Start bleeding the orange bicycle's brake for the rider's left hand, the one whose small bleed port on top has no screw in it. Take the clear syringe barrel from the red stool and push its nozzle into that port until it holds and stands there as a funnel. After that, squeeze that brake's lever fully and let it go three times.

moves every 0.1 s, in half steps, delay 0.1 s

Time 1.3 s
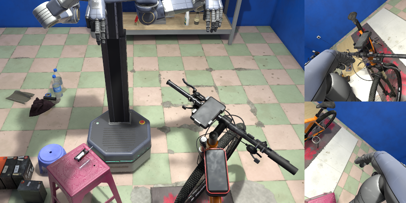C542 R453644513500600500504500400096t515488623i524605624m506606625r490540566l478539560e388639545 L567651555500600500496500600096t515512623i522394624m504394625r487402622l472398604e569656634

Lr503549448l507560468
Ll504536455
Ll501509466
Ll500499487
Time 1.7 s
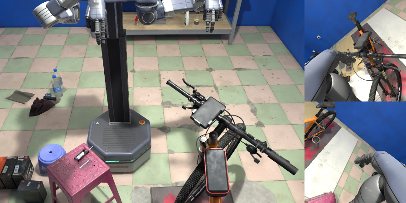C542 R453644513500600500504500400096t515488623i524605624m506606625r490540566l478539559e388639545 L567651555500600500496500600096t515512623i523394624m506394625r490461572l478462569e569656634

Rt500501500i500499500m500499500 Lt500499500i500502501m500501500r500499495l501499494
R494508503500498500500t500509501i500488501m500491500 L491500499t500491501i500512501m500509500
R489524503500496500500t500512501i500485501m500488500 L481502496t500489501i500514501m500512500
R479548500500492500500t500514501i500487500m500488500e464534491 L464506491t500486501i501511500m500512500
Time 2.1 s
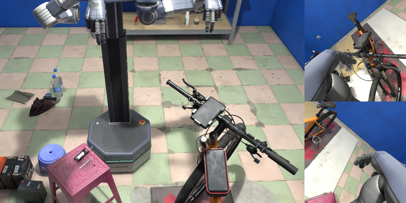C542 R452645513500600500505500400090t515493624i524597625m506600625r490540566l478539559e388639545 L567651555500600500496500600090t515506624i523403626m506400625r490460566l479461560e569656633

R469572498498488499500t500511500i500489500m500488500e436538495 L445508482500502500500t500488500i501510500m500512500
R463588500498484499500t500511500i500488500m500488500e417538503 L432510477t500488500i500511500m500512500
R460598502501482498500t500513500i500488500m500488500e417546508 L428512477500502500500t500487500i500511500m500512500
R460600502503482499500t500512500i500490500m500488500e426560508 L429514480498502499500t500488500i500511500m500512500
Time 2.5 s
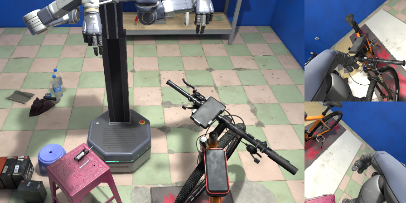C542 R446662513500600499515499401059t515509624i524581625m506585625r490540566l478539559e375647544 L555653550500600501497499600059t515491624i524418626m506416625r490460566l479461560e570655631

R462600501500482500500t500510500i500495500m500490500e435576509 L430514478t500496500i500502500m500502500
R465600501500482500500t500502500i500497500m500495500e439580513 L432514477500502500500t501482497i499510498m500509498r500500498l500500498e503494463
R463600500500482500500t500503500m500497500e440578523 L430514478t500497500i500503500m500504500r499500500l499500500e503496455
R461602500500482500500i500497500e441578531 L428514477500502500500t500497500i500504500m500503500l500500501e502502444
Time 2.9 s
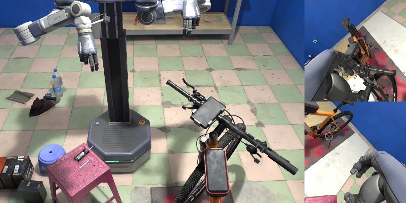C542 R438684512500600500529500404040t515519625i524573625m506574625r490540566l478539559e360662546 L540657545500600500498500600033t516475623i523428625m506426624r490460565l479461558e570654625

R461600500500482500500t501510498i500494499m500494498r500501498l501501498e450592536 L428512477500502500500t499505501i500498501r500500501e500504436
R461600500500482500500t500501500i500501500m501500500r500501500l501500500 L428512477499502502500i500499500e497506429
R462602501500482500500i500502500m500501500r500500501 L430512478499502502500e492514417
R462600501500482500500l500500501 L430512478500502500500t500501500e487510414
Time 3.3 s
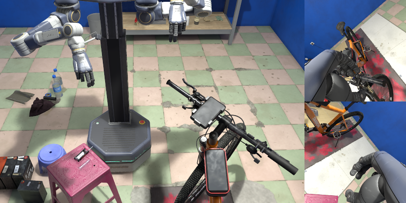C542 R430707512500600500542500409032t515524624i524571625m506571625r490541565l479539559e349680554 L525660539500600500499500600037t515479624i523427626m506427625r490460566l479461560e570654612

R463600500500482500500 L430514478500502500500e482508418
R462600499498482499500 L430514478e476516413
R461600500498482499500 L431514476498502499500e467522405
R462600501500482500500 L431512476e464514415
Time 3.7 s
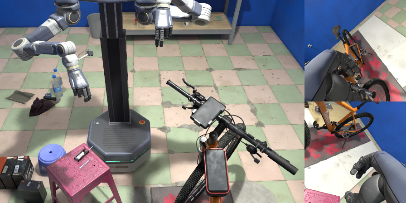C542 R422729511500600500554500416036t515522624i524572625m506572625r490540566l479539559e341695566 L510663534500600500501500600037t515479624i524427625m506427625r490460566l479461560e567657594

R463600500500482500500 L430514478500502500500e461504427
R463600500500484500500 L431514479500502500500e461496439
R463600500500484500500 L432514477500502500500e463488449
R462600501500482500500 L432512477
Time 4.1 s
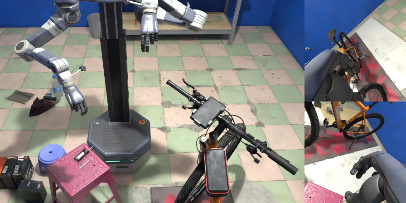C542 R415751511500600500564500424036t515521624i524572625m506572625r490540566l479539559e337705579 L495666528500600500502500600037t515479624i524427625m506426625r490460566l479461560e559658577

R462600501500482500500 L430512478500502500500
R465598501498482499500 L432514477e464480463
R468594500498482499500 L436514479497502501500e466476471
R472574500499486502500 L449510484e468484475
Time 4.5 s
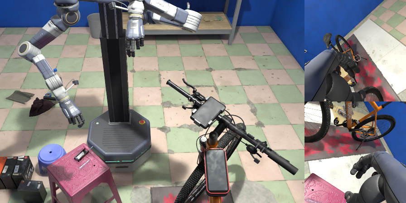C542 R407773511501600500574500433036t515521624i524572625m506572625r490540566l479539559e337711586 L480670522501600501503499600037t515479624i524427625m506426625r490460566l479461560e550654567

R481550501499490502500 L467506490
R490528501 L482502494
hold
R501500503 L501500503500502500500
